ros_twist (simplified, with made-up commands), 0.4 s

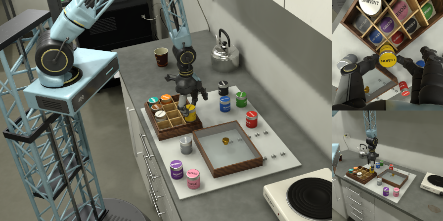R 433 320 118, -1 6 -100, 10 99 6, 43, tips 0 -34 175, 30 95 176, 0 33 178, -30 96 176. Base. Camera 1079 -1110 1204, -39 72 -57, 91 41 -10

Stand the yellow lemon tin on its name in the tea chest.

twist: {linear: {x: 0.001, y: 0.000, z: -0.075}, angular: {x: 0.00, y: 0.00, z: 0.00}}
gripper: {position: 0.029}
thumb: {thumb_x: 0.000, thumb_y: 0.000, thumb_z: 0.000}
index: {index_x: 0.000, index_y: 0.000, index_z: 0.000}
middle: {middle_x: 0.000, middle_y: 0.000, middle_z: 0.000}
ring: {ring_x: 0.000, ring_y: 0.000, ring_z: 0.000}
cmd_vel: {linear: {x: 0.000, y: 0.000}, angular: {z: 0.000}}
